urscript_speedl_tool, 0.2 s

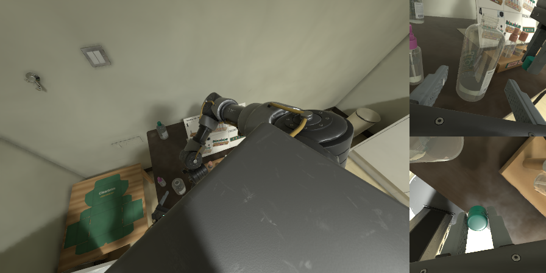R -31 784 219, -1 100 0, 26 0 97, 28. L -162 786 165, 29 22 93, 95 0 -30, 83. Base. Head -44 54. Camera 864, 0 81 58, 100 0 0

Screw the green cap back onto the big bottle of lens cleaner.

speedl(in_tool([0.080, -0.015, -0.138, 0.00, -0.01, -1.76]), a=5) # right
rq_move(215) # right
speedl(in_tool([0.000, 0.000, 0.000, 0.00, 0.00, 0.00]), a=5) # left
rq_move(62) # left
set_base([0.000, 0.000, 0.00])
set_head([0.00, 0.00])
